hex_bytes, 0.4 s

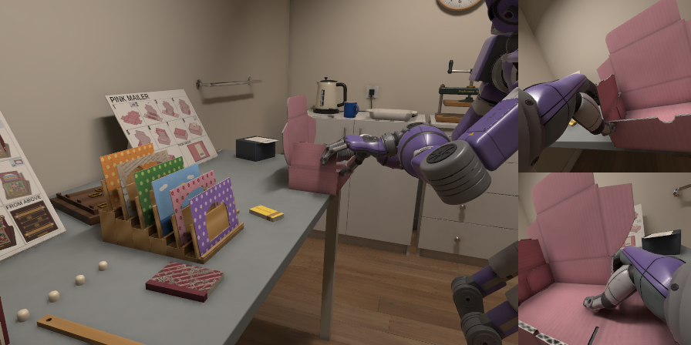R 190 328 1224, -52 57 -64, -85 -36 37, 70, tips 31 7 124, 20 94 125, 4 91 125, -13 87 122. L 216 262 1010, -56 79 25, 82 57 6, 52, tips 16 -18 125, 21 -87 127, 4 -84 124, -13 -89 122. Base. Camera 1146, 0 27 96, 100 0 0

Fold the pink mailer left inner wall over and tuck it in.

8008008008008008003938008008008008008008008008008008008008157D98207E68408559A87F988981480A8077DF80084E8038018C1800800800800
